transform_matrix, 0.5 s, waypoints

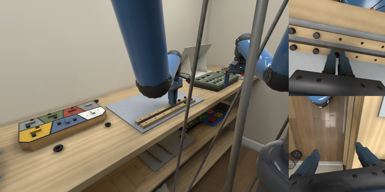R 456 -353 88, 0 0 -100, 74 67 0, 94. L 481 -9 38, 0 0 -100, -50 87 0, 12. Base. Camera -189 230 364, 92 -13 -38, -16 -98 -6
right matrix: -0.671 0.741 -0.001 0.456 0.741 0.671 0.003 -0.353 0.003 0.001 -1.000 0.088; gripper: 0.094
left matrix: -0.869 -0.495 0.002 0.481 -0.495 0.869 0.001 -0.009 -0.002 0.000 -1.000 0.038; gripper: 0.012
base: 0.000 0.000 0.000

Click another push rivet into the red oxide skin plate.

right matrix: -0.671 0.741 -0.001 0.456 0.741 0.671 0.003 -0.353 0.002 0.001 -1.000 0.088
left matrix: -0.869 -0.495 0.002 0.480 -0.495 0.869 0.001 0.018 -0.002 0.000 -1.000 0.082; gripper: 0.000
